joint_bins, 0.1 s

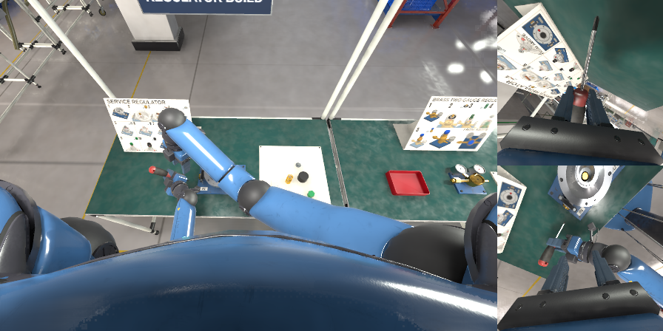R joints -50 40 70 13 -107 -86, 413 262 298, -14 17 -98, -64 -76 -4, 46. L joints 7 -17 92 -66 -37 108, 447 381 128, 64 63 -44, -76 49 -43, 27. Torso joints 845. Base. Camera 93 1 942, 45 1 -89, 2 -100 0

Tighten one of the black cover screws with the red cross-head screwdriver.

128 128 128 128 128 128 124 103 125 127 109 100 130 0 128 128 128 128
